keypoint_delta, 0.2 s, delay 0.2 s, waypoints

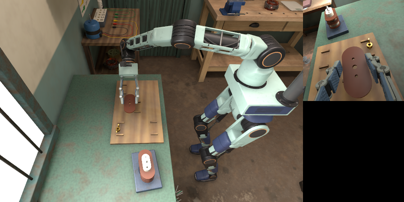R -88 705 607, 6 59 -80, -100 1 -6, 57. Base. Camera 814, 3 76 65, 100 -3 0

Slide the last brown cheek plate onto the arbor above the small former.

R554476374503499505526500498 B500500500
